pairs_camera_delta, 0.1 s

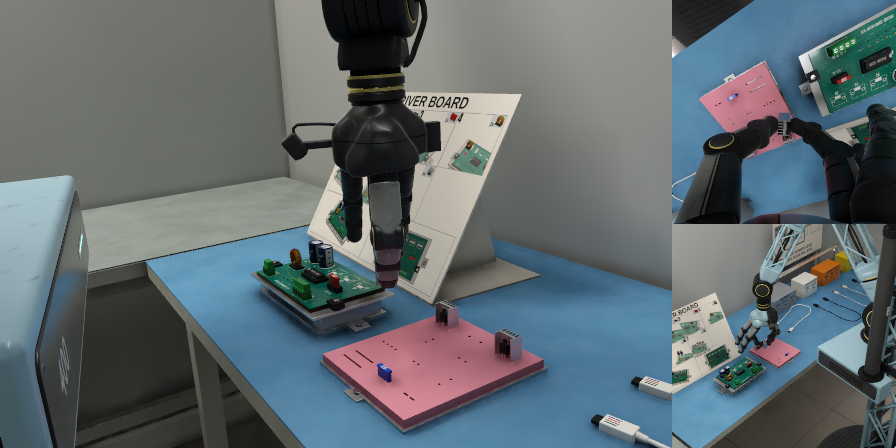R 55 41 645, 7 96 27, -1 -27 96, 11, tips 0 -19 176, 30 111 167, 0 16 179, -30 111 167. Camera 1098, -7 -96 -27

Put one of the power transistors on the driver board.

position x=-38 y=-4 z=+27 rotation rx=-1.9 ry=-25.5 rz=-6.8 grip=-11 thumb thumb_x=+0 thumb_y=+3 thumb_z=-1 index index_x=+0 index_y=+0 index_z=+0 middle middle_x=+0 middle_y=-6 middle_z=-2 ring ring_x=+0 ring_y=+0 ring_z=+0
